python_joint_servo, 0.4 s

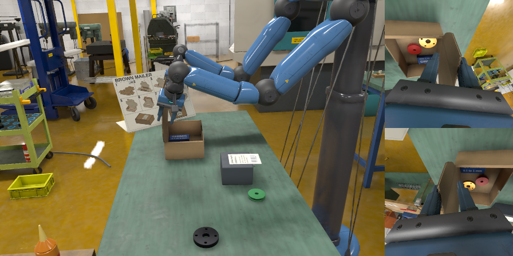R joints 14 27 92 24 -103 -90, 637 -261 199, 34 33 -88, -94 14 -31, 36. L joints -9 37 75 22 -94 -88, 683 39 199, 22 -41 -88, 94 -14 31, 41. Torso joints 762. Base. Camera 761 1156 616, -15 -91 -38, -98 18 -4
right.servo_j([0.241, 0.479, 1.614, 0.422, -1.795, -1.565])
right.gripper.move(0.036)
left.servo_j([-0.152, 0.654, 1.308, 0.383, -1.643, -1.541])
left.gripper.move(0.041)
torso.move(0.762)
base.move(0.000, 0.000, 0.000)

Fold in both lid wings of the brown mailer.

right.servo_j([0.230, 0.279, 1.850, 0.387, -1.647, -1.159])
right.gripper.move(0.000)
left.servo_j([-0.178, 0.443, 1.593, 0.334, -1.532, -1.104])
left.gripper.move(0.000)
